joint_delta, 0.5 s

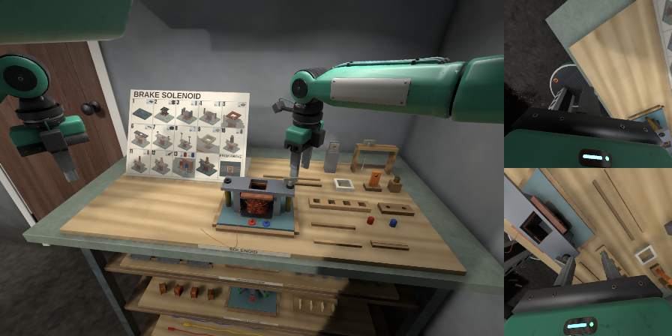R joints 16 53 -42 108 49 -83 -11, 453 -336 142, 1 1 -100, 77 -64 0, 50. L joints 13 39 -46 123 37 -99 95, 378 195 177, 1 -1 -100, 64 -77 1, 0. Torso joints 945. Base. Camera -66 -195 448, 86 -2 -50, -3 -100 0

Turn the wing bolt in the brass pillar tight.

R498511462543486504404500 L500500500499501500499500 B500500500
